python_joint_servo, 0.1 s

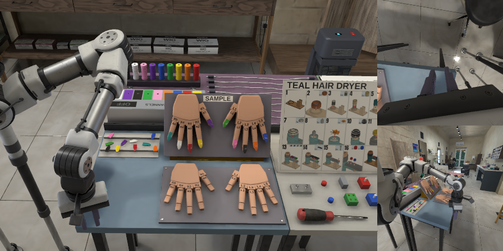R joints -34 107 96 133 -99 -74 -33, 535 -187 920, -1 -1 -100, -90 -43 1, 22. Torso joints 654. Base. Camera 823 -661 1665, -6 77 -64, 100 9 2
arm.servo_j([-0.592, 1.870, 1.673, 2.327, -1.730, -1.288, -0.574])
arm.gripper.move(0.022)
torso.move(0.654)
base.move(0.000, 0.000, 0.000)

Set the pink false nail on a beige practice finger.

arm.servo_j([-0.767, 1.886, 1.665, 2.400, -1.723, -1.274, -0.822])
arm.gripper.move(0.020)
